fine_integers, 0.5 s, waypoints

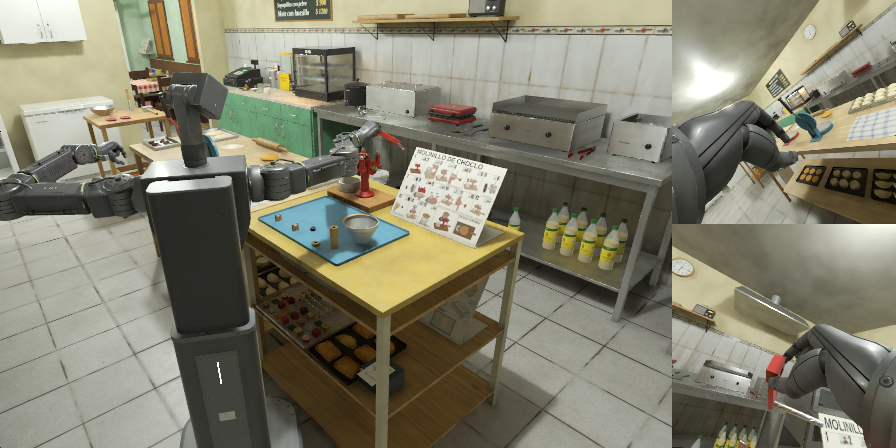R 656 -679 322, 56 -74 -37, -4 -48 88, 12, tips 13 22 104, 13 56 105, 5 38 53, -8 36 47, -18 35 43. L 542 325 314, 55 -36 -76, -74 23 -64, 7, tips 12 -26 104, 13 -53 105, 5 -37 62, -8 -34 55, -18 -33 50. Base. Camera -1173 -175 765, 89 -15 -42, -18 -98 -3
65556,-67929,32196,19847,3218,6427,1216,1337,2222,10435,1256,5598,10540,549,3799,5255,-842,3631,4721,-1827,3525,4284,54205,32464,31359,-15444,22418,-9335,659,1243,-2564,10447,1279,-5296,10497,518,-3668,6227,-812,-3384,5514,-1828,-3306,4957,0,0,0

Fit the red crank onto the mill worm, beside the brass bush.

58843,-68730,21222,23603,6597,7283,0,1571,5634,8834,1931,2153,8709,549,3802,5250,-851,3651,4714,-1796,3527,4277,54118,32455,31403,-15442,22416,-9365,675,1193,-2511,10420,1233,-5317,10496,499,-3591,6224,-813,-3384,5519,-1818,-3314,4933,2,4,0
